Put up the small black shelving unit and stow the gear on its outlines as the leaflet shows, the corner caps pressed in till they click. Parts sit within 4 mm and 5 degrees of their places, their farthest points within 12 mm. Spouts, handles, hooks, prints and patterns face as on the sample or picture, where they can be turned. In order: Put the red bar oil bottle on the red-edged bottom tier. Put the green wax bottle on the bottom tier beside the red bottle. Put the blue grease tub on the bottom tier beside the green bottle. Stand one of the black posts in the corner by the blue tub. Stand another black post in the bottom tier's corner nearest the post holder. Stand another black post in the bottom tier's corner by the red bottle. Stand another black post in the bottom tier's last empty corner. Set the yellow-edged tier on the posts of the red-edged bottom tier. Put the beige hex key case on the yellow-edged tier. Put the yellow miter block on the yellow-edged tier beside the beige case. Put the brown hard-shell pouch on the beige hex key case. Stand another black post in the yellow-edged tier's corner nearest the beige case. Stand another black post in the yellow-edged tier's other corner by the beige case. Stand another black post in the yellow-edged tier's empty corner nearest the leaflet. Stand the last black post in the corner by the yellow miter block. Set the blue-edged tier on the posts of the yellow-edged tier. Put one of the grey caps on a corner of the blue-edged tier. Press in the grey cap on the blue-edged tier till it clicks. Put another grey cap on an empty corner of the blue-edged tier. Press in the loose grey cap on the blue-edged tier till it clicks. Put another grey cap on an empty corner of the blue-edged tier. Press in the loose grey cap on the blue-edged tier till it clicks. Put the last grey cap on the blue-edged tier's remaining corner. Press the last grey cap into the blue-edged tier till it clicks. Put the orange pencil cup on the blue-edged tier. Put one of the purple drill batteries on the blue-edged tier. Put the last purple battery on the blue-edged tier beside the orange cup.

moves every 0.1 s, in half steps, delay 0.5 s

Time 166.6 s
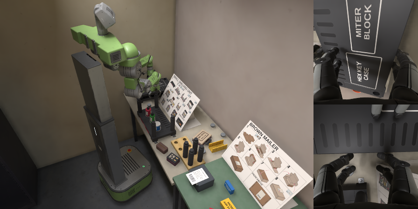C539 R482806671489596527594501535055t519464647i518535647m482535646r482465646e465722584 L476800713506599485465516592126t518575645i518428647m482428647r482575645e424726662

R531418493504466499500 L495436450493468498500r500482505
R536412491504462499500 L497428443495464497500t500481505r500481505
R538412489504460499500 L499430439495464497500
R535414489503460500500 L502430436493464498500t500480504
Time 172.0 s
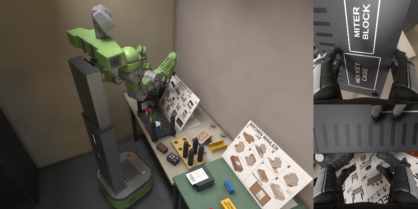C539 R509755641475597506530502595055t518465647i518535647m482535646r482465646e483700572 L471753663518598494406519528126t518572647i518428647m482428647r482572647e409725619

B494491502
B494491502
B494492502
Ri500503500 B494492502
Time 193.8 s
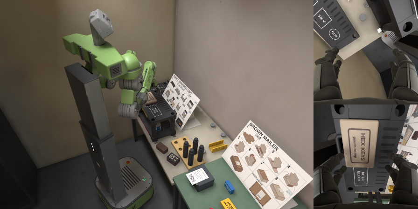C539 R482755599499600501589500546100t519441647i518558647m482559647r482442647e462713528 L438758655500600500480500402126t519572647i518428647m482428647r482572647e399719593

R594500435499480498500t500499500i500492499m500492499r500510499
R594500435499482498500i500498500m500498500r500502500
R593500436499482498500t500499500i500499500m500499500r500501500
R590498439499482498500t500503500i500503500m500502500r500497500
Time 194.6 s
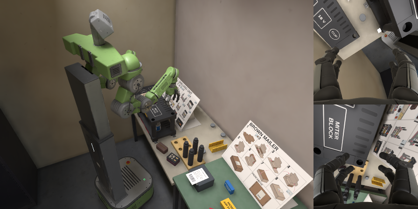C539 R521755573499600500573500568071t519453647i518541647m482541647r482459646e469716520 L438758655500600500480500402126t519572647i518428647m482428647r482572647e399719593

hold
hold
B500499501
R499500498500500500500 B497494508
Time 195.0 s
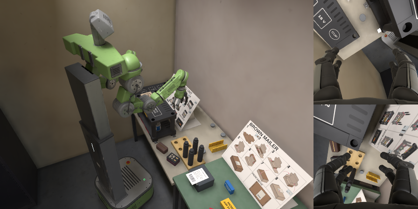C539 R535755563500600500566500576070t519456647i518543646m482543647r482457646e475716521 L439758655500600500480500402126t519572647i518428647m482428647r482572647e399719593

B492485521
B487473538
B482462552
B479454563
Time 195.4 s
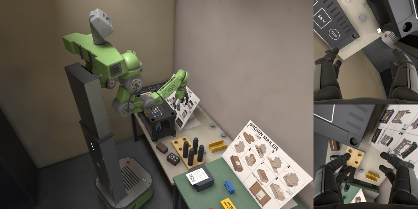C539 R535755563500600500566500576070t519457647i518543646m482543646r482457646e475716521 L438758655500600500480500402126t519572647i518428647m482428647r482572647e398718593

B476448571
B476445575
B476445575
B478449570
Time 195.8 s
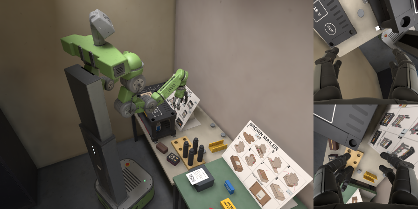C539 R534755566500600499560500580070t519457647i518543646m482543646r482457646e477716518 L431759650500600499487499401126t519572647i518428647m482428647r482572647e397718586

R501500504 B480454563
B483463552
B487472539
B492484524
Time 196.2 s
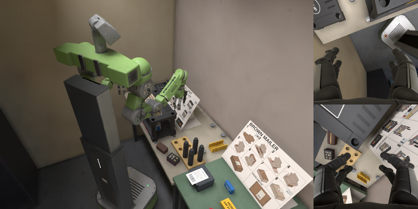C539 R533754566500600500542500591070t519457647i518543646m482543646r482457646e486716511 L415758628500600500507500400126t519572647i518428647m482428647r482572647e394718562

hold
hold
hold
hold
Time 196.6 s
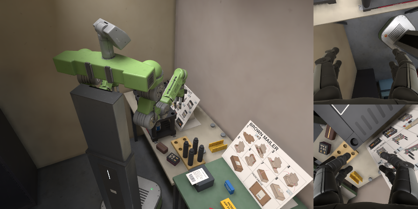C539 R533755569500600500526500596070t519457647i518543646m482543646r482457646e496715506 L406758610500600500524500403126t519572647i518428647m482428647r482572647e396718539

hold
hold
hold
hold
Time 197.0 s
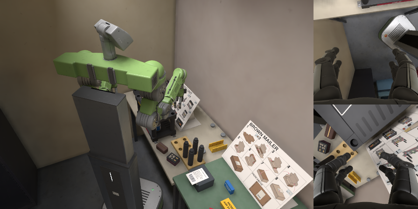C539 R531755570500600500524500597070t519457647i518543646m482543646r482457646e498715505 L404758607500600500527500404126t519572647i518428647m482428647r482572647e396719534

hold
hold
R514506489500496500500
R534516472500494500500e505508491
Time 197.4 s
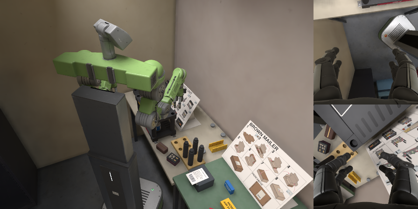C539 R531755570500600500524500597070t519457647i518543646m482543646r482457646e498716505 L404758607500600500527500404126t519572647i518428647m482428647r482572647e396718534

R555532460500490500500e507510484
R570546453500484500500e510516484
R577554449500482500500
R580554447500482500500
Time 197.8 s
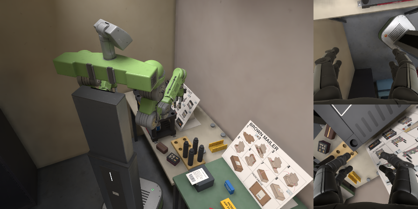C539 R532755570500600500523500597070t519457647i518543646m482543646r482457646e498716505 L404758607500600500527500404126t519572647i518428647m482428647r482572647e396718534

R582554448500482497500
R580554447500482497500
R580554447500482497500
R580554447500482497500
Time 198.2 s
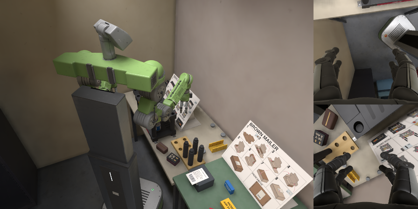C539 R543762562499600500515500599070t519457647i518543646m482543646r482457646e499718502 L404758607500600500527500404126t519572647i518428647m482428647r482572647e396719534

R580554447500482497500
R580554447499482498500
R582554448499482498500
R580554449502480499500
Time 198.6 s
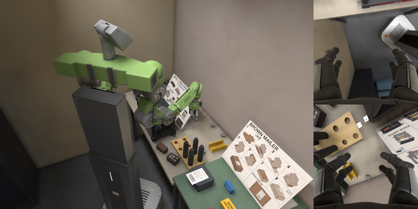C539 R560774551499600500502500600070t519457647i518543646m482543646r482457646e504724500 L404758607500600500527500404126t519572647i518428647m482428647r482572647e396719534

R580554449500480497500
R580554447500482497500
R579552448500484497500
R573548453500484497500
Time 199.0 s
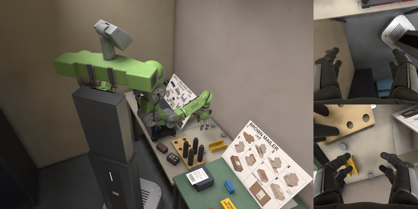C539 R577785540499600499489500599070t519457647i518543646m482543646r482457646e511729500 L404758607500600500527500404126t519572647i518428647m482428647r482572647e396719534

R558540463500486497500
R541532474500490497500
R520522486
R505516496
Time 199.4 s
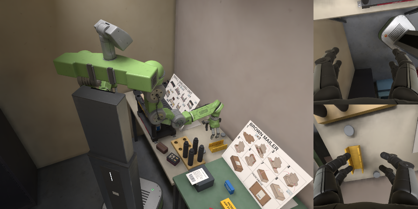C539 R593797530499600500476500597070t519457647i518543646m482543646r482457646e521730500 L404758607500600500527500404126t519572647i518428647m482428647r482572647e396719534

R497508500
hold
hold
hold
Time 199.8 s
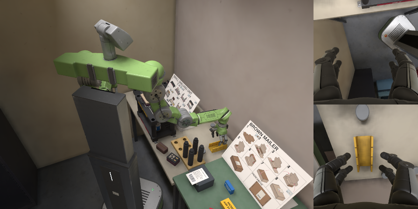C539 R604806523499600500468500595070t519457647i518543646m482543646r482457646e532729499 L404758607500600500527500404126t519572647i518428647m482428647r482572647e396719534

hold
hold
R497498500
R496498501
hold
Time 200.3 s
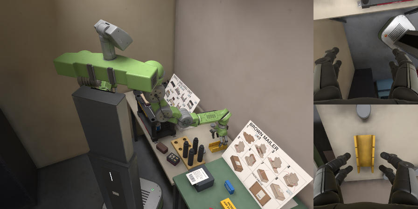C539 R605807523500600500468500595070t519457647i518543646m482543646r482457646e533729499 L404758607500600500527500404126t519572647i518428647m482428647r482572647e396719534

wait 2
R500512497
R500526497
R499538496
R500540497t500503500i500497500m500497500r500503500
R500538497499498498500t500505500i500495500m500495500r500505500
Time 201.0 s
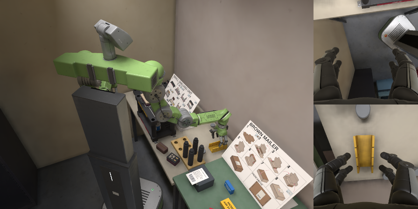C539 R604807523500600500468500595070t519457647i518543646m482543646r482457646e532729499 L404758607500600500527500404126t519572647i518428647m482428647r482572647e396719534

R499532498t500505500i500495500m500495500r500505500
R497518500t500505500i500495500m500495500r500505500
Rt500505500i500495500m500495500r500505500
Rt500505500i500495500m500495500r500505500
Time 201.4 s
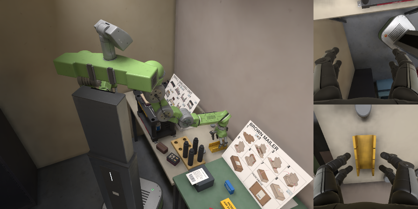C539 R605812523500600500468500595070t519457647i518543646m482543646r482457646e534729500 L404758607500600500527500404126t519572647i518428647m482428647r482572647e396719534

Rt500505500i500495500m500495500r500505500
Rt500501500i500499500m500499500r500501500
R499498498t500506499i500491499m500491499r500508499
Rt500511497i500483496m500483496r500516496
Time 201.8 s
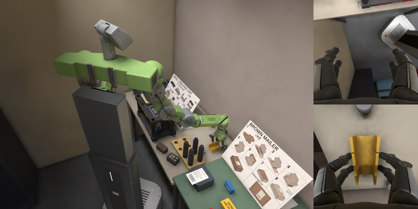C539 R605819522500600499467501594060t519462647i518538646m482538646r482462646e536728501 L404758607500600500527500404126t519572647i518428647m482428647r482572647e396719534

R499496498t500515496i500478495m500478495r500521495
R497484500
R497468500i500480495
R497460500m500480495
R496462498
R497476497
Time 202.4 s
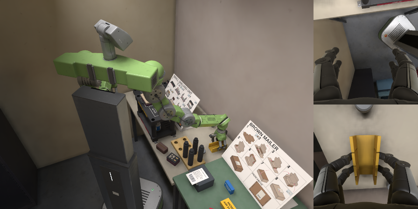C539 R605819522500600499467501594051t519467646i518534646m482533646r482466646e536728500 L404758607500600500527500404126t519572647i518428647m482428647r482572647e396719534

R499490498
hold
hold
R485482510500506500500
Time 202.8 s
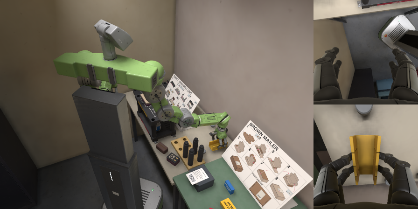C539 R605813522500600499467501594051t519467646i518534646m482533646r482466646e534729500 L404758607500600500527500404126t519572647i518428647m482428647r482572647e396719534

R468464521500514500500
R448444535500520500500
R436432545500526500500e446512503
R428424551501530502500e447508505
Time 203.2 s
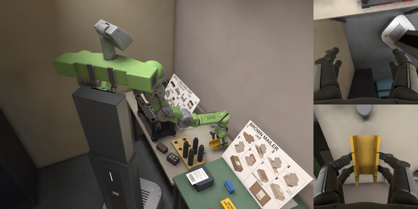C539 R605812522500600499467501594051t519467646i518534646m482533646r482466646e534729500 L404758607500600500527500404126t519572647i518428647m482428647r482572647e396719534

R425424554501530502500
R425426554501530502500
R424428552501532502500
R424426552501532502500
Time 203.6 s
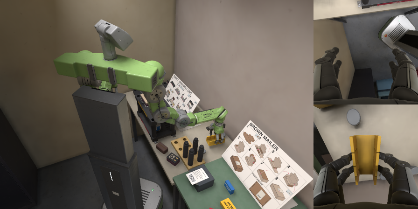C539 R598804528500600499477501597051t519467646i518534646m482533646r482466646e528730500 L404758607500600500527500404126t519572647i518428647m482428647r482572647e396719534

R421428552500532503500
R418430552500532503500
R417432550500532503500
R414434550501532502500
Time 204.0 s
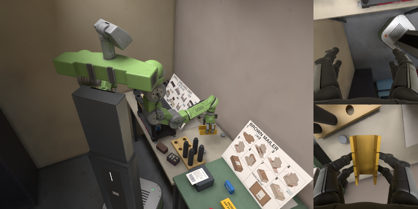C539 R583789539501600500498500600051t519467646i518534646m482533646r482466646e517731501 L404758607500600500527500404126t519572647i518428647m482428647r482572647e396718534

R411436550501532502500
R407442548500532503500
R405448545500532503500
R399454542500532503500
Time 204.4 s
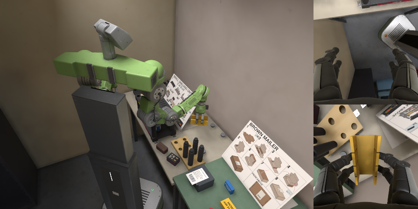C539 R568774550501600500521500598051t519467646i518534646m482533646r482466646e509726502 L404758607500600500527500404126t519572647i518428647m482428647r482572647e396718534

R395460540501532502500e472476500
R391466538501534502500e474490503
R390470536500534503500e477496506
R388476531500534503500e478492505
